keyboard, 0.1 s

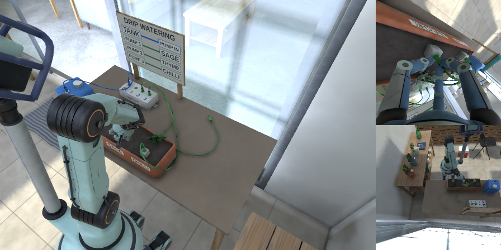R -318 913 706, -46 82 33, -67 -57 48, 12, tips 0 -20 146, 10 7 148, -8 7 148. Base. Camera 1855, 0 77 64, 100 0 0

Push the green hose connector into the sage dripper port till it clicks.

> f1 x12 index 8 5 4 middle -9 2 3
